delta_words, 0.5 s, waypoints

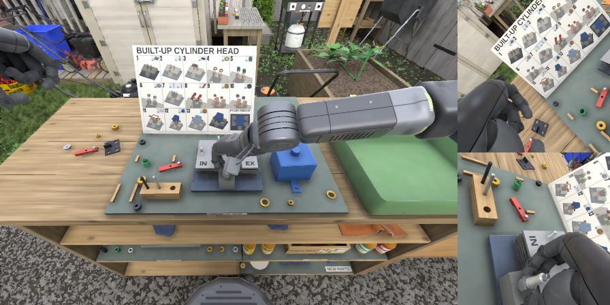R -5 405 308, 0 100 -1, -76 0 65, 13, tips 13 33 124, 24 61 126, 6 60 124, -10 41 57, -22 41 52. L -333 175 295, -1 100 -1, -26 -1 -97, 17, tips 17 -24 106, 17 -70 108, 6 -44 74, -10 -40 66, -22 -39 59. Base. Head 0 45. Camera 495, 0 73 68, 100 0 0

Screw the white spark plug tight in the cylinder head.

R left 1 away 1 cw 58 close 13t506518494i497488496m500494497r499502499l500500499 L right 0 tipright 1 open 1t500500500i500500500m500500500r500500500l500500500 B500500500
